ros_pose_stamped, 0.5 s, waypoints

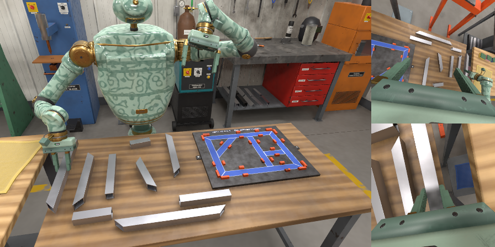R 416 -345 63, 38 -2 -93, -7 -100 -1, 32. L 410 209 455, 50 -26 -82, -10 -97 24, 110. Base. Camera 1209 -53 739, -81 22 -54, 24 97 3
right_pose: {position: {x: 0.4158, y: -0.3453, z: 0.0625}, orientation: {x: 0.980, y: -0.033, z: 0.194, w: 0.002}}
right_gripper: {position: 0.0319}
left_pose: {position: {x: 0.4096, y: 0.2093, z: 0.4546}, orientation: {x: 0.955, y: -0.018, z: 0.266, w: 0.131}}
left_gripper: {position: 0.1100}
base: {forward: 0.0000, left: 0.0000, turn_left: 0.000}

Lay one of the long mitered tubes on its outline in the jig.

right_pose: {position: {x: 0.4120, y: -0.2549, z: 0.1091}, orientation: {x: 0.973, y: 0.124, z: 0.193, w: -0.027}}
right_gripper: {position: 0.0000}
left_pose: {position: {x: 0.4092, y: 0.2095, z: 0.4544}, orientation: {x: 0.955, y: -0.018, z: 0.266, w: 0.131}}
